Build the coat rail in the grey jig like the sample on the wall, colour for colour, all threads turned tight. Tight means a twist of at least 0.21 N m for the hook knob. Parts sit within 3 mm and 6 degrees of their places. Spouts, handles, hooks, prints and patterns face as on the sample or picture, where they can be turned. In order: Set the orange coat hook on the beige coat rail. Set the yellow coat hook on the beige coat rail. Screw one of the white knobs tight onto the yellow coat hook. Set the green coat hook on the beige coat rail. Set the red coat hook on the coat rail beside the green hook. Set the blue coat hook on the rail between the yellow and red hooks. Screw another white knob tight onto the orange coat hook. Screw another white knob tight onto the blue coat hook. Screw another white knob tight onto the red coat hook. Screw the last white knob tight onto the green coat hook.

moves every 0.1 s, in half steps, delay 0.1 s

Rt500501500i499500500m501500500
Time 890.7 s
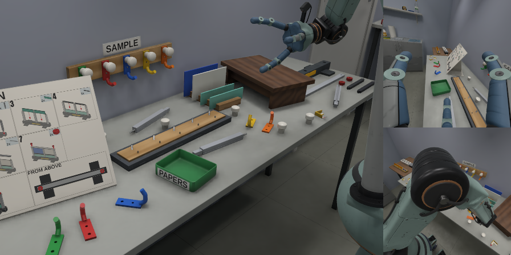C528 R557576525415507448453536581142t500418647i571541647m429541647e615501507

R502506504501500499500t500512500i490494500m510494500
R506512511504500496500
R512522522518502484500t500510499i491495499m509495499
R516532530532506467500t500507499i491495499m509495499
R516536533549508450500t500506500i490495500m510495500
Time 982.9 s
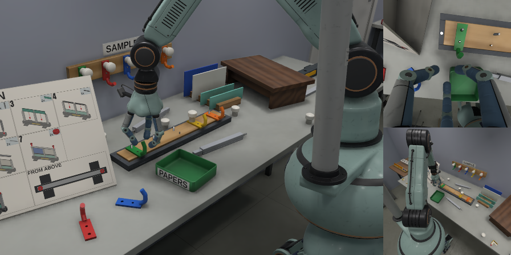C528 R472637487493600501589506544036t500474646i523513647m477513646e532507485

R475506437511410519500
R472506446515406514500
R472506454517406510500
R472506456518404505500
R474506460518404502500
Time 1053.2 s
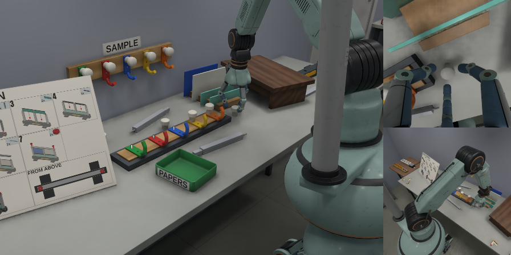C528 R547655590500600500598500481051t500467647i528517647m471517646e564521542

hold
R500500500
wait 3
Rt500506500i495497500m504497500
hold
Rt500506500i495497500
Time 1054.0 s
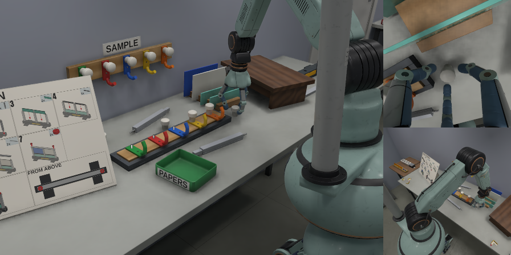C528 R547656590500600501598500481048t500468647i528516647m472517646e564522543

Rt500506500i495497500m504498500
Rt500506500i495497500m504498500
Rt500506500i495497500m504498500
Rt500506500i495497500m504498500
Rt500501499i499499499m504498500
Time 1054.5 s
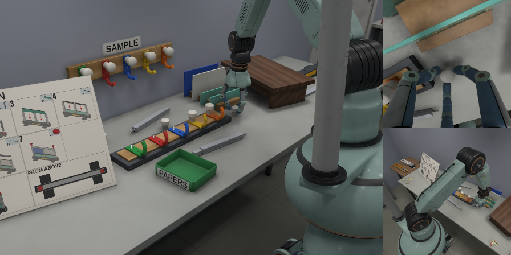C528 R547656590500600501598500481031t500478647i520512647m478513646e564522543

Ri500499499m504498500
Rt500505498i495496498m503498499
Rt500512496i486492494m509495495
Rt500515495i482490492m513492493
R500498500i484490492
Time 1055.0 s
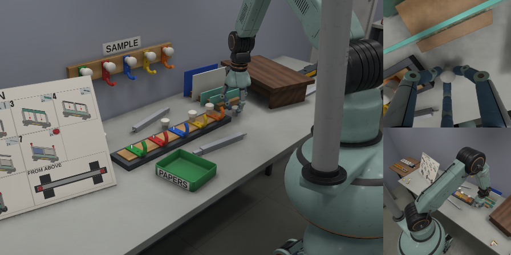C528 R547656590500600501598500481027t500481647i519512647m481511646e564522543

R500488500t500512495
R500472500i485489492
R495446496500498500500
R486426488500492500500
R467426470506468501500
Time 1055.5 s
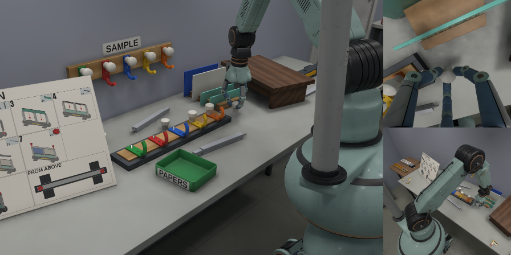C528 R546650590500600501598500482026t500482647i518512647m481511646e565518540

R448438454512442504500
R443458450515422504500t500513494i484488491m515492493
R448474454517410503500t500515493i482487490m517491491
R455484461514402500500t500516492i480486488m518490490
R463488468515402497500t500517491i479486487m519489489
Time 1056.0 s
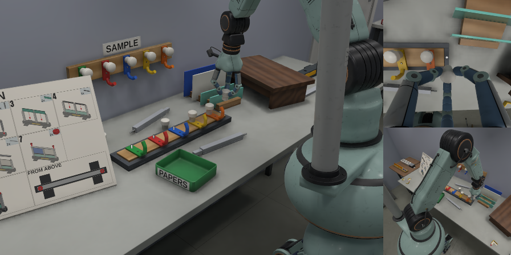C528 R534635579495599511593501538025t500482647i518512647m481511646e563504525

R468490471515400494500t500517492
R472490474516400491500
R474490477515400490500
R475492478515400490500
R475492478515400487500
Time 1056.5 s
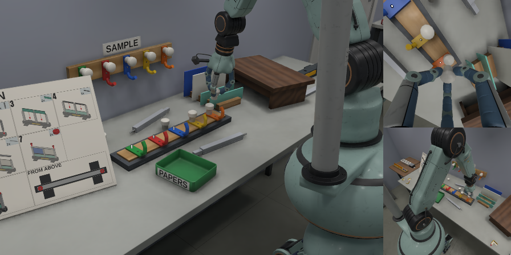C528 R525632572488598518524485596025t500482647i518512647m482511646e562500518

R475492481514400485500
R476492480514402485500
R479492481514402485500
R479492481515400482500
R477492482515400482500
